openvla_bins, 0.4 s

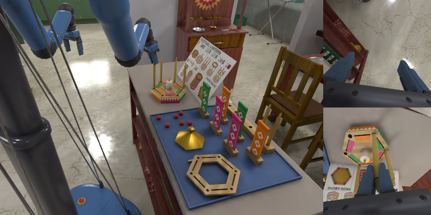R -41 -262 1254, 23 64 73, -65 -45 61, 14. L -515 -334 1305, -3 82 57, -87 -30 38, 94. Base. Camera 1535, 3 -82 -57

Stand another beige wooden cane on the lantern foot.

128 129 128 128 128 128 0 128 128 128 128 128 128 255 128 128 128
